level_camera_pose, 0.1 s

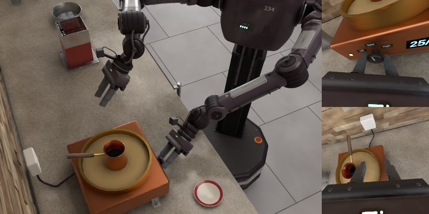R -191 888 788, -53 75 -40, -40 19 90, 46. L 17 1126 688, -64 52 -57, -39 42 82, 39. Camera 2075, 1 76 65, 100 -1 0
R452722447447575460460519590046 L504781422436552443461542582039

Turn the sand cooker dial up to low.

L504782422436552443461542582036
